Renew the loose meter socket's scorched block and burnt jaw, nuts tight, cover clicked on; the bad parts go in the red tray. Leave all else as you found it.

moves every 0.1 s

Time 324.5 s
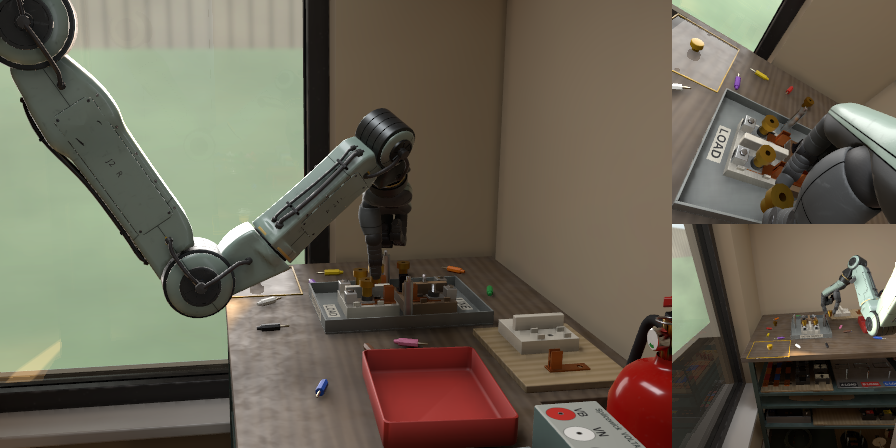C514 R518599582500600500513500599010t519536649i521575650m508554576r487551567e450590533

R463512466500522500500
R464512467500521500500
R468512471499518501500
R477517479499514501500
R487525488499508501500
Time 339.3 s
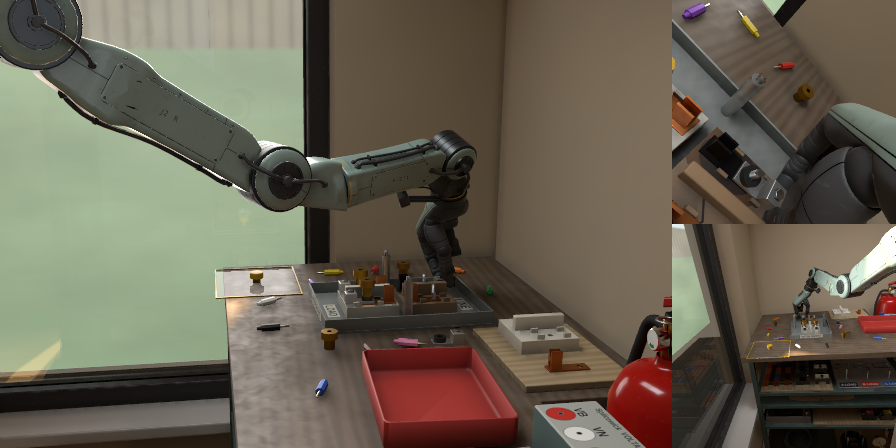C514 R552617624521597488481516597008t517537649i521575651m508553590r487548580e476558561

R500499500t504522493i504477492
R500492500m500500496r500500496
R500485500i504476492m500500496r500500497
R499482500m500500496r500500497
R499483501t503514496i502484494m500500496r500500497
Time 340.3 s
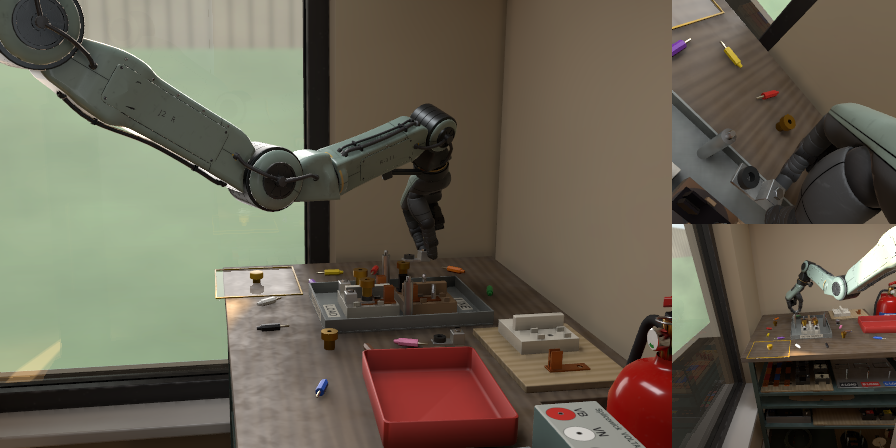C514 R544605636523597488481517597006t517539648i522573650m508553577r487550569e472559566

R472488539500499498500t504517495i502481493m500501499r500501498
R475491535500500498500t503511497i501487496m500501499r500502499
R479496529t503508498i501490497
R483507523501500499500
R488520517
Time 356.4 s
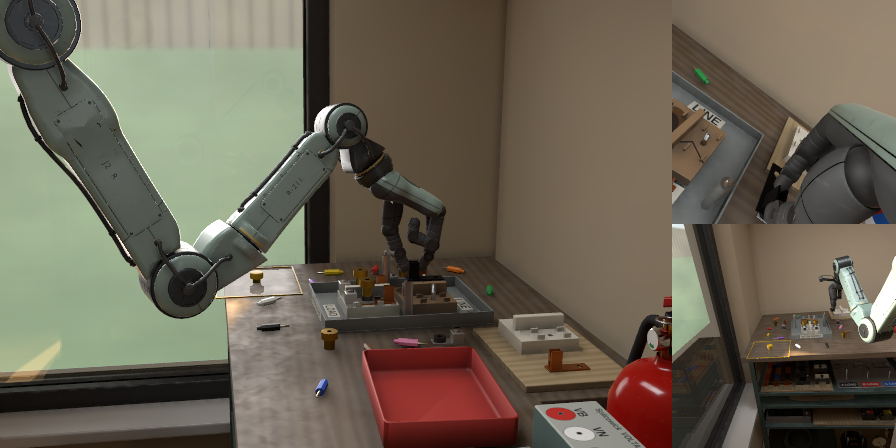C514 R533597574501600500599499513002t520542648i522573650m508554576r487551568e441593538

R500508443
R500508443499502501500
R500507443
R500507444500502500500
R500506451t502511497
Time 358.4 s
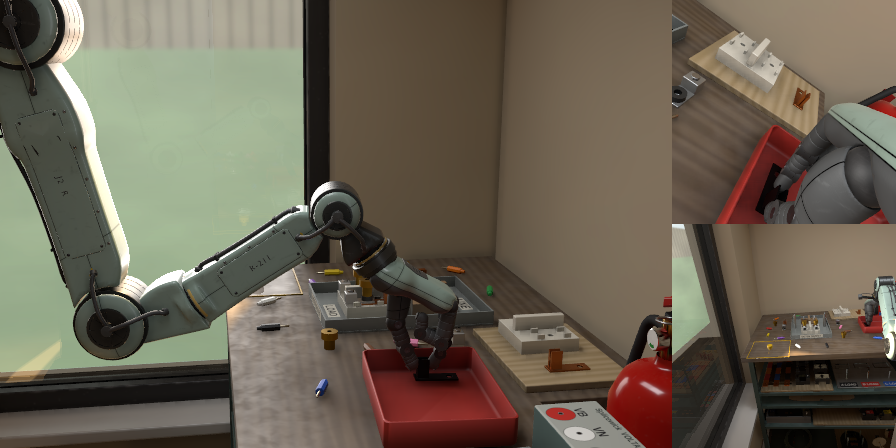C514 R532620529502600500600498504002t520542648i522573650m508554576r487551568e424601520

hold
hold
hold
Rt501505498i500494498
Rt500499500i500499500
Ri500501500
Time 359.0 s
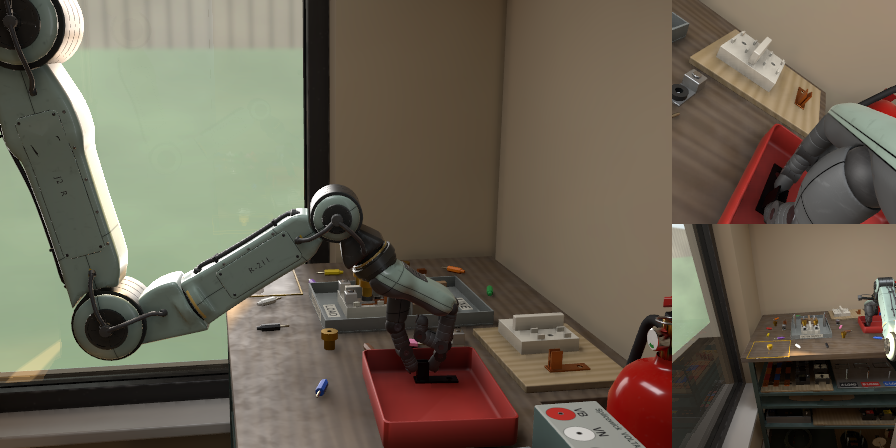C514 R532621529502600500600498504004t520541648i521573650m508554576r487551568e423601520

hold
Rt501500500i500501500
Rt500499500i500501500
Rt500495500i499505500m500500501r500500501
Rt500489500i499509500m500501504r500498505
Rt500488500i499511500m500499508r500499506
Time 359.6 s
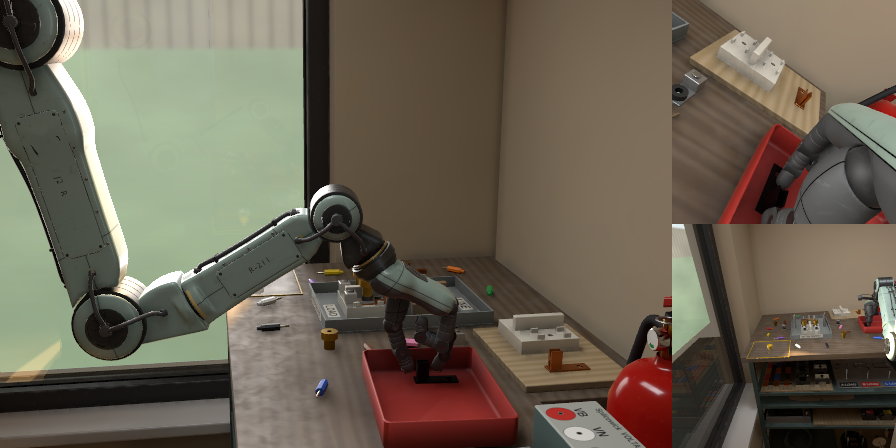C514 R532621529502600500600498504013t520535649i521579650m508554577r487551569e423601520

Rt500488500i499511500m500496507r500499506
Rt500489500i499511500m500499507r500499506
Rt500489500i500511500m500500506r500499505
Rt500488500i500511500r500499504
Rt500488500i500511500
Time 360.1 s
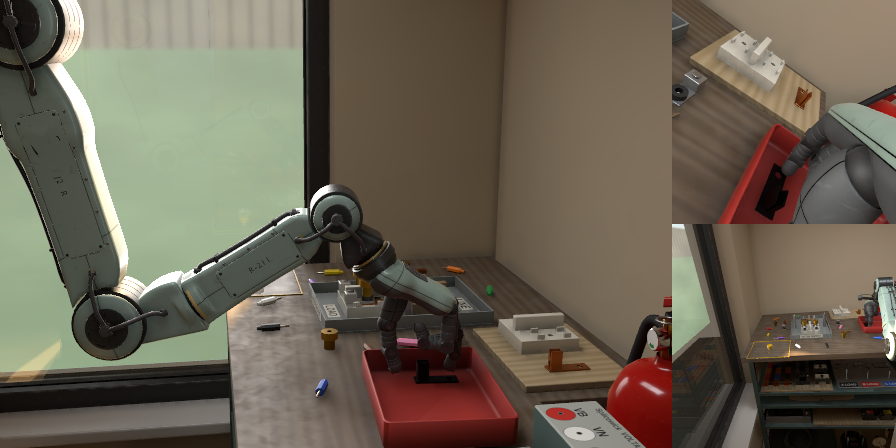C514 R532621529502600500600498504042t520515649i520599650m508552589r487549579e423601520

Rt500488500i500511500m500500501
Rt500489500i500511500
Ri500506500
hold
hold
hold
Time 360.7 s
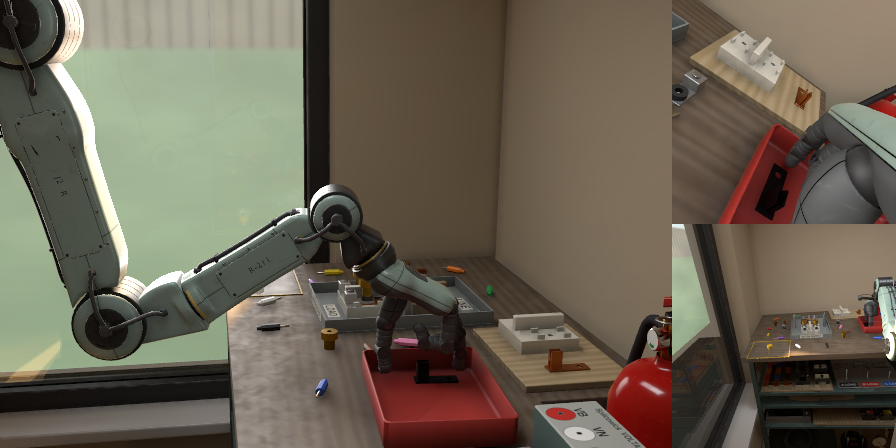C514 R532621529502600500600498504060t520502649i520610650m508552589r487548579e423601520

R500494500
R500483500
R500478500
R500482500
R500487502
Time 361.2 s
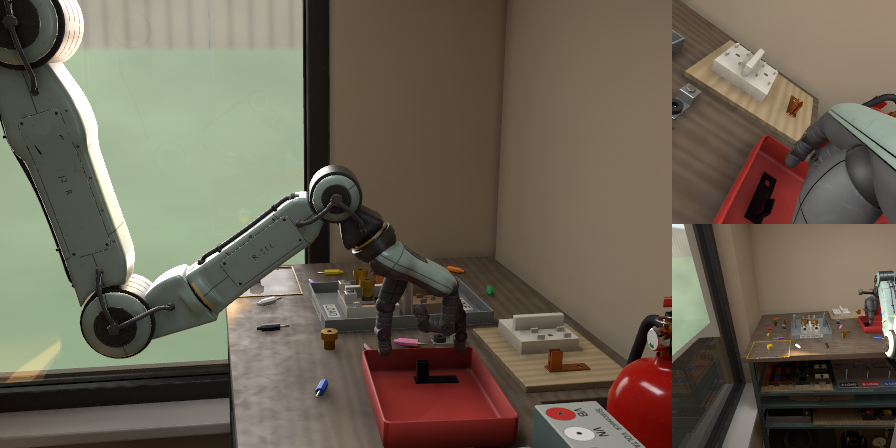C514 R532614529502600500600498504060t520502649i520610650m508552589r487548579e427600520

R501491505
R502494515
R503495527500499500500
R505496539500498500500
R506495549500497500500
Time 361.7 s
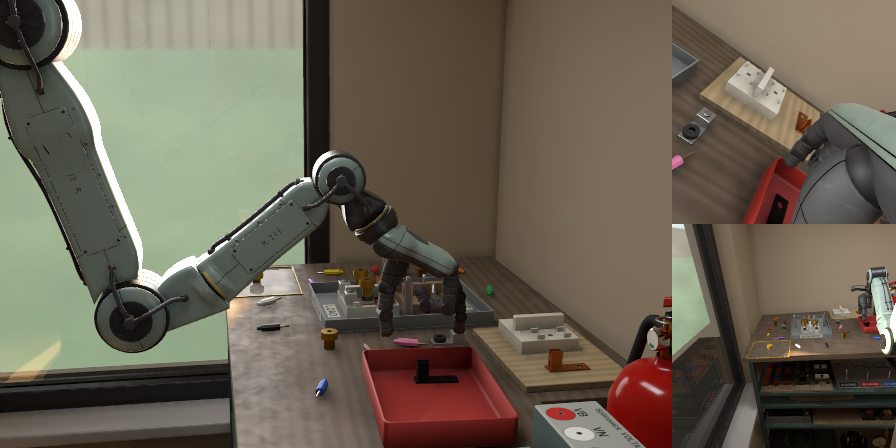C514 R533610538502600500600498505060t520502649i520610650m508552589r487548579e430599524

R506495554
R506494555500498501500
R506495556500497501500
R507494555
R507494555501498500500
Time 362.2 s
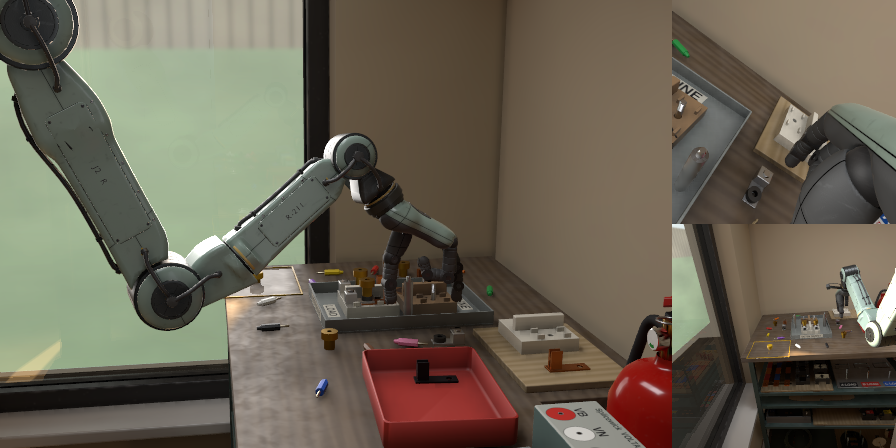C514 R537607571501600499600499510060t520502649i520610650m508552589r487548579e439594535

R506494555501497500500
R506494555500497500500
R506494555500497500500
R506495552
R505495546501498500500
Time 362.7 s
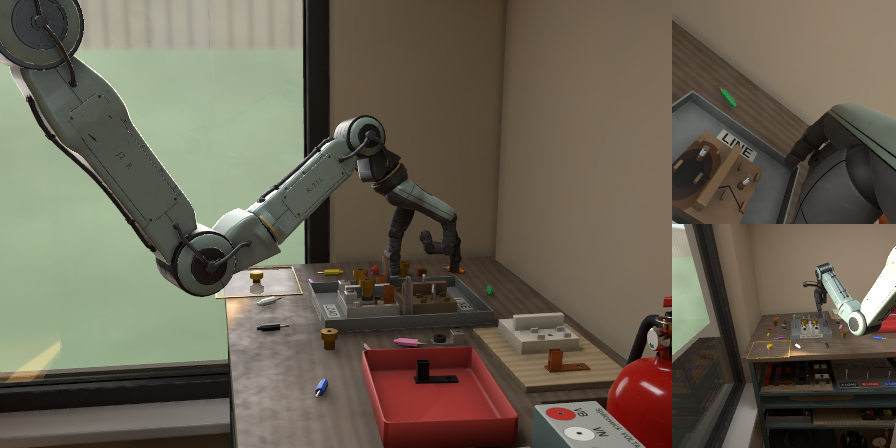C514 R540604601500600499599500514060t520502649i520610650m508552589r487548579e448586550

R504499537
R503505526
R502512514500499499500
R501517505
R500516500
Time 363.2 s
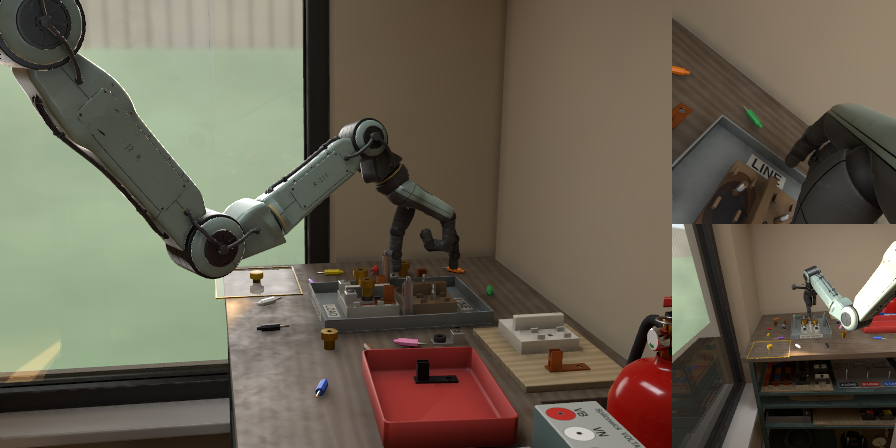C514 R542608614500600499599500516060t520502649i520610650m508552589r487548579e450583556

R500508499501500500500
hold
hold
R499507499
R499514499
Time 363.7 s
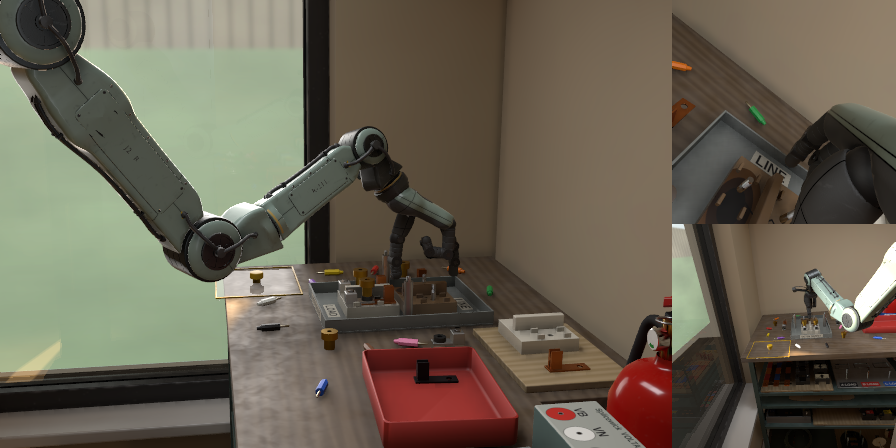C514 R542610614501600500599499516060t520502649i520610650m508552589r487548579e449584555

R499516499
R500513500
R500509500
hold
hold
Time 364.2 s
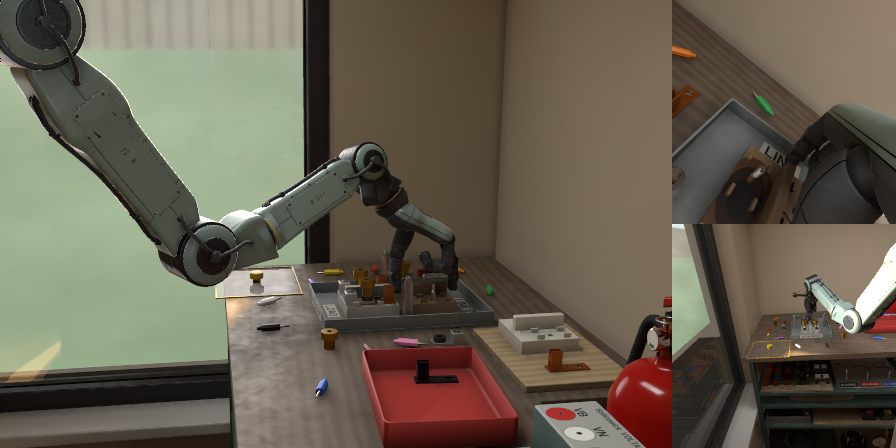C514 R542617613500600500599500516059t520503649i520610650m508552589r487548579e447585554

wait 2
Rt500502500
Rt500505500i500497500
hold
Rt500505500i500496500
Rt500499500i500496500
Rt500503500i500498500
Rt500513500i500489500m500500498r500500498
Rt501522499i501481500m500500496r500500496
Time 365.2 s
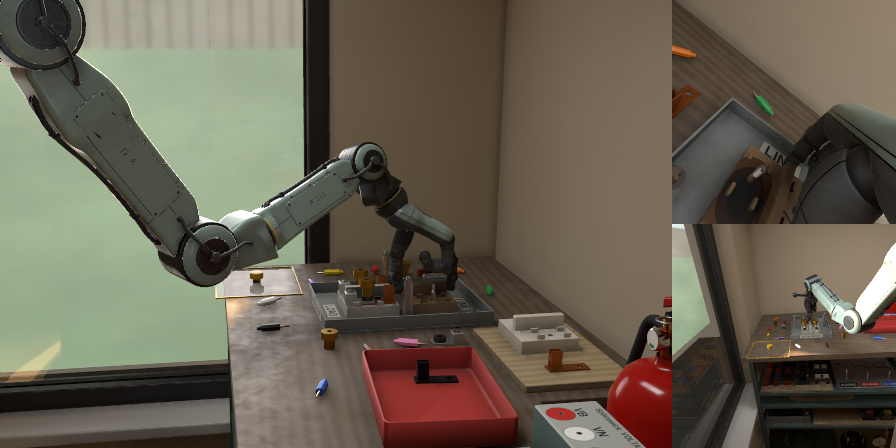C514 R542617613500600500599500516053t520507649i520606650m508552589r487548579e447585554

R500498500t501525498i502478499
R500491500t501525498i502476499m500500496r500500496
R500482500t501525498i502475499m500500496r500500497
R500476500m500500496r500500497
R500475500m500500496r500501497
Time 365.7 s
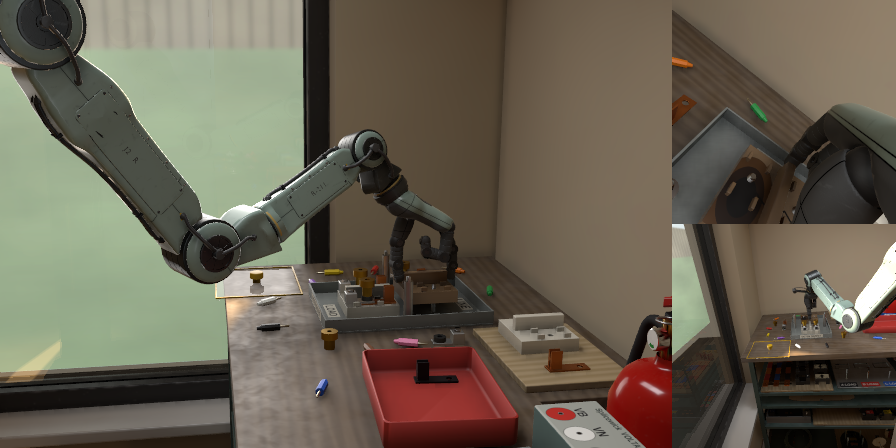C514 R542610613500600500599500516051t520509649i520606650m508553582r487549573e448584555

R500474500
R500474500m500500496r500501497
R500472500
R500467498m500501497r500501497
R499465490
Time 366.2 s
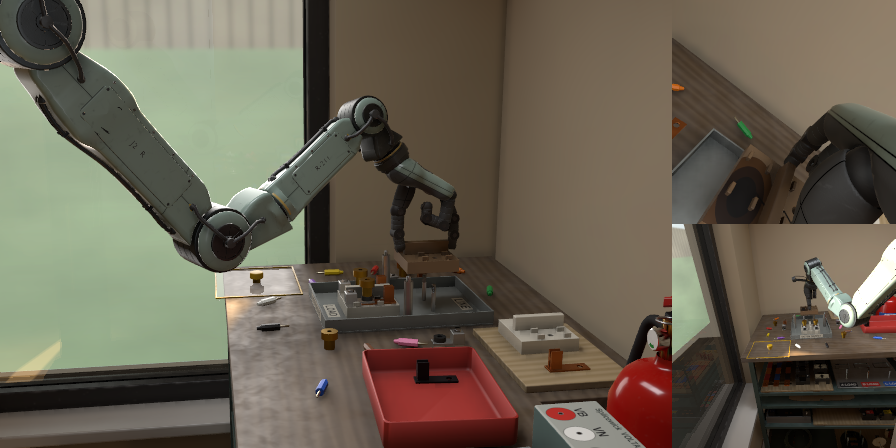C514 R542595613501600500599499516052t520509649i520606650m508553577r487550568e452581558

R498470480
R498482469r500501499
R497494460500501501500
R496502452
R496504447500501500500
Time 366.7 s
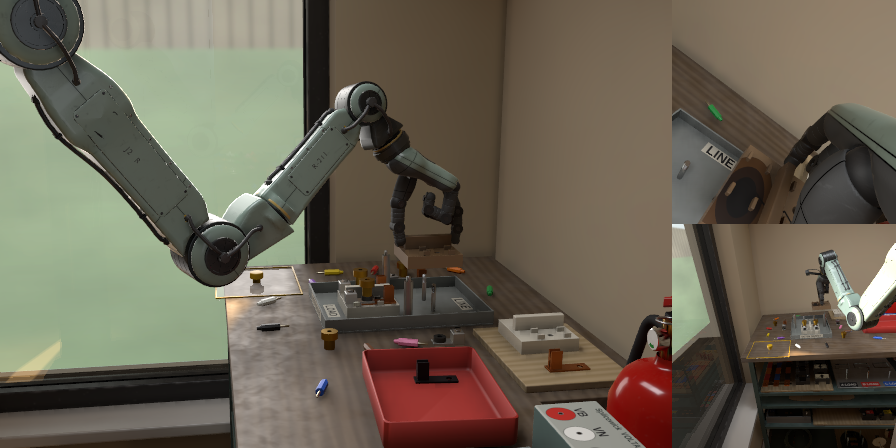C514 R540590592500600500599500515052t520509649i520606650m508554576r487551567e452584550

R495505445499502500500
R495505445
R496504446
R496505445500501501500
R496505445500502500500
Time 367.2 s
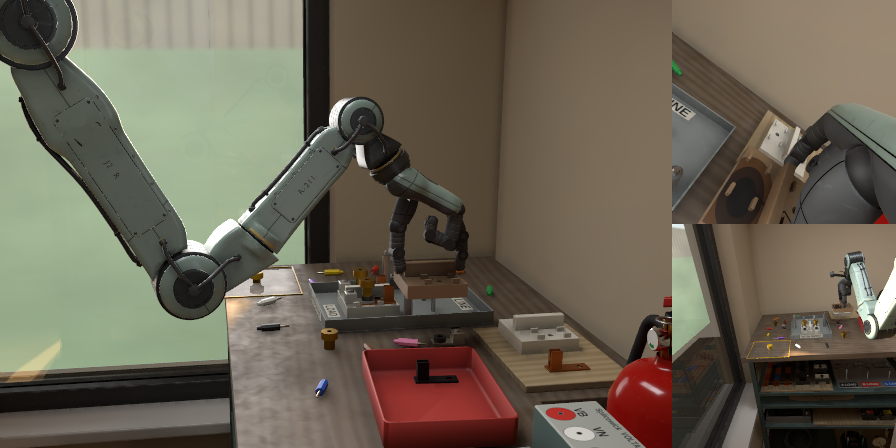C514 R538593565500600500599500513052t520509649i520606650m508554576r487551567e446591535

R496505445
R495504445499502500500
R495504446
R496505446
R496505446500501501500
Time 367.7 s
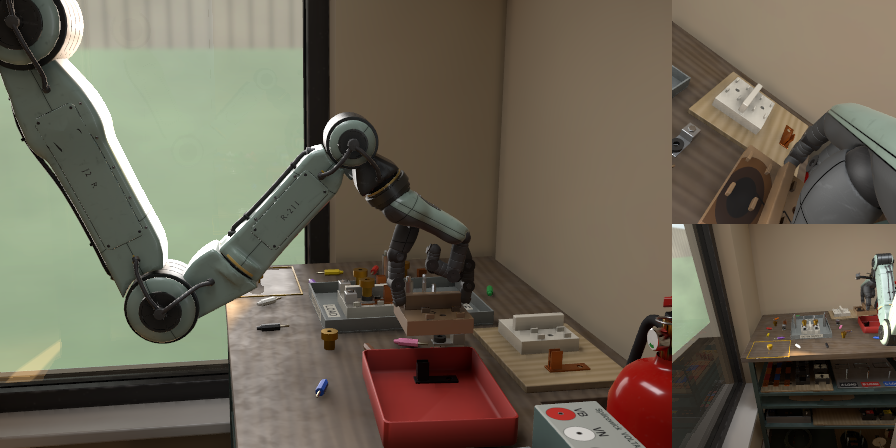C514 R536597535501600500599499511052t520509649i520606650m508554576r487551567e441595522

R496504447500502500500
R496504450499502500500
R496504460
R497504472
R499507485
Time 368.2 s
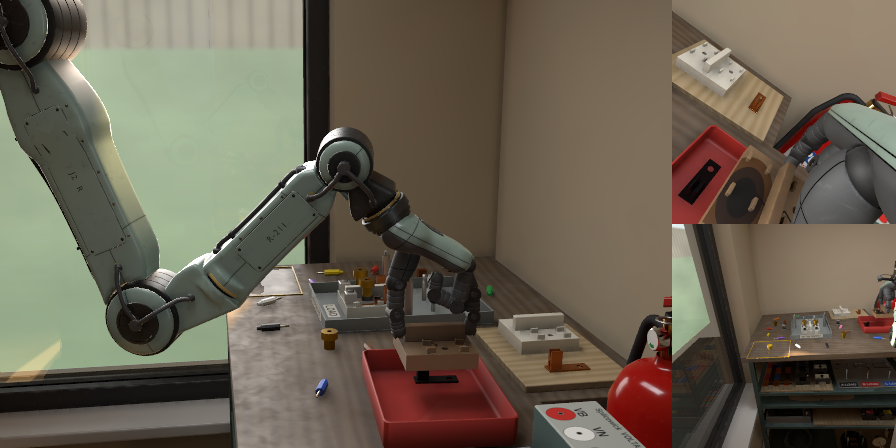C514 R534600510500600500600500509052t519509649i520606650m508554576r487551567e438596514

R500510494500501500500
R500507499
hold
hold
hold
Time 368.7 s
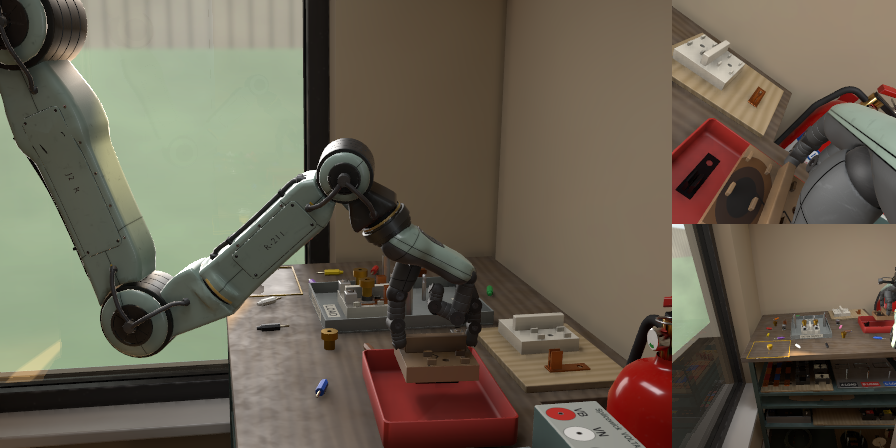C514 R534603509500600500600500508052t520509649i520606650m508554576r487551567e436597514

hold
R499498500
hold
R499498500
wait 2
R499510500
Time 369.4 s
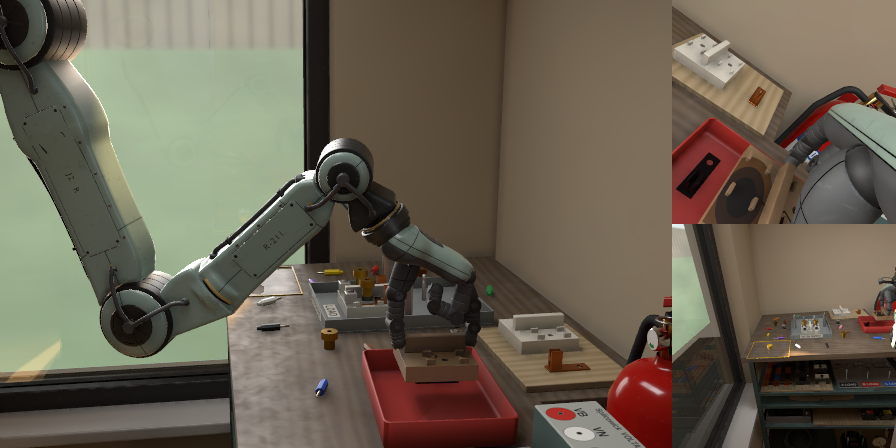C514 R534603509500600500600500508052t520509649i520606650m508554576r487551567e436597514

R499522500500500499500
R499526500
R499522500
R499517500
R499512500
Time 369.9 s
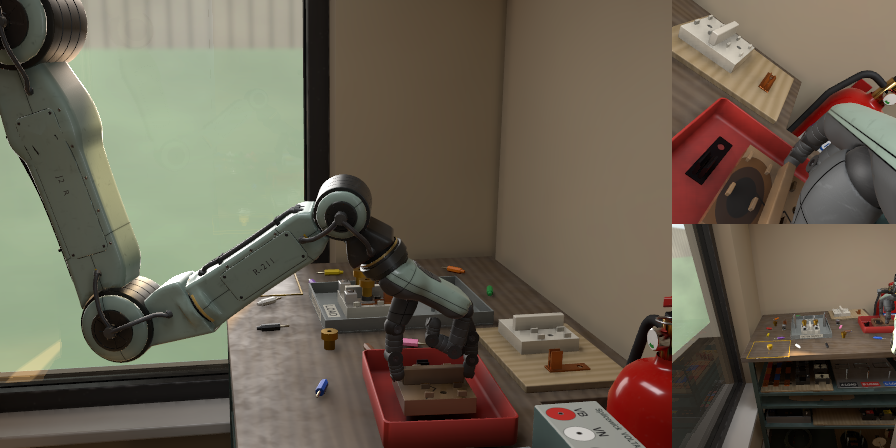C514 R533616509501600500600499508052t520509649i520605650m508554576r487551567e428599515

R500505500
hold
R500499501
hold
R499499500
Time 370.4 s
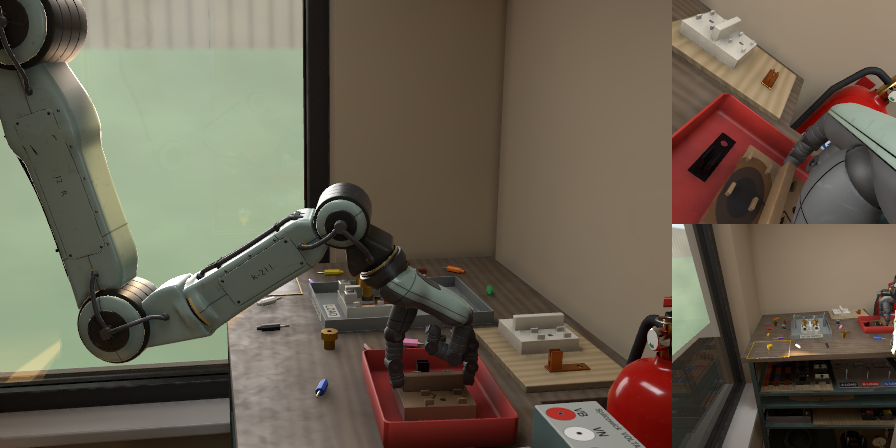C514 R533617509501600500600499508052t519509649i520606650m508554576r487551567e428599515

hold
R499500500t501513500i500488500
Rt499500500i500499500
R500500500t500499500i500501500
hold
Rt500499500i500501500
hold
Rt500496500i500503500
Rt500497500i500503500
Rt500497500m500500502r500499502
Rt500498500i501500500m500499507r500498506
